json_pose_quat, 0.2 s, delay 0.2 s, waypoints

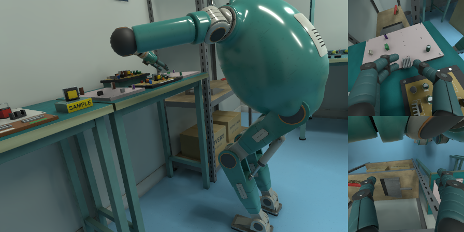R 220 -283 1036, 1 -1 -100, 0 100 -1, 126, tips 0 -75 146, 12 74 147, -12 74 147. L 474 102 865, -4 -81 -58, -95 21 -23, 29, tips 0 24 145, 12 -23 147, -12 -23 147. Base. Camera -321 1001 949, 62 -73 -29, -78 -61 -12
{"right": {"position": [0.220, -0.283, 1.036], "rotation": [0.004, 0.000, 1.000, -0.003], "gripper": 0.126, "thumb": [0.000, -0.075, 0.146], "index": [0.012, 0.074, 0.147], "middle": [-0.012, 0.074, 0.147]}, "left": {"position": [0.474, 0.102, 0.865], "rotation": [0.285, 0.515, -0.724, 0.360], "gripper": 0.029, "thumb": [0.000, 0.024, 0.145], "index": [0.012, -0.023, 0.147], "middle": [-0.012, -0.023, 0.147]}, "base": [0.000, 0.000, 0.000]}

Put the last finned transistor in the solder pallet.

{"right": {"position": [0.221, -0.282, 1.037], "rotation": [0.000, 0.000, 1.000, 0.000]}, "left": {"position": [0.474, 0.102, 0.859], "rotation": [0.285, 0.514, -0.724, 0.360], "gripper": 0.030, "thumb": [0.000, 0.024, 0.146]}}
